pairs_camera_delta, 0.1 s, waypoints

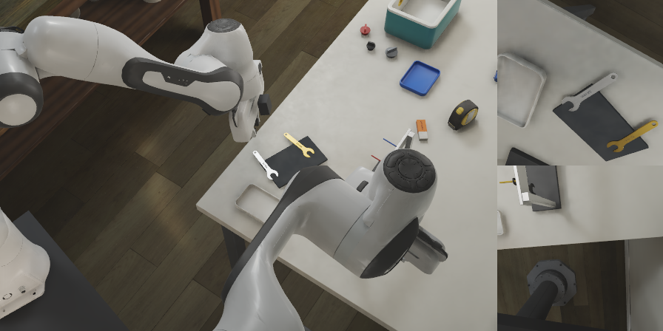R 227 124 1063, 6 42 90, 75 58 -32, 80. L 12 -94 1483, 23 71 67, 19 -71 68, 26. Camera 1347, -7 -53 -84

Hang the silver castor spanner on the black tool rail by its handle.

R: position x=+0 y=+0 z=+0 | L: position x=+10 y=+27 z=+32 rotation rx=+3.8 ry=+16.6 rz=+14.5
